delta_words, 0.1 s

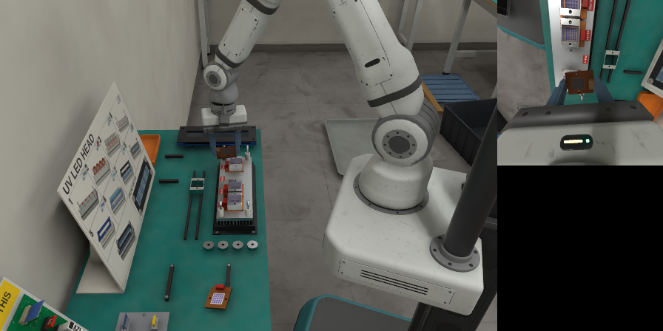R -66 679 948, 0 100 0, -99 0 -16, 51. Base. Camera 1600, 0 61 79, 100 1 0

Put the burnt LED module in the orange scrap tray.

R left 41 away 48 ccw 16 close 5 B500500500
